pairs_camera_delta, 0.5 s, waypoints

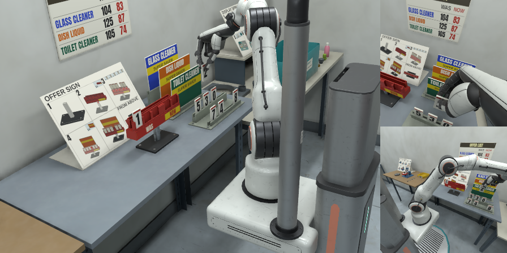R 63 -262 1731, -20 97 17, -82 -26 52, 0, tips 21 56 176, 33 77 178, 8 78 177, -15 61 79, -31 60 72. Base. Camera 1626, -7 -89 -46

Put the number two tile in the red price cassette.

position x=-116 y=+60 z=-141 rotation rx=-3.2 ry=-1.0 rz=+2.0 grip=-1 thumb thumb_x=+1 thumb_y=+14 thumb_z=-5 index index_x=-1 index_y=-7 index_z=-2 middle middle_x=+0 middle_y=-5 middle_z=-3 ring ring_x=+0 ring_y=+1 ring_z=+0 little little_x=+1 little_y=+0 little_z=+0 | base forward=+0 left=+0 turn_left=+0.0
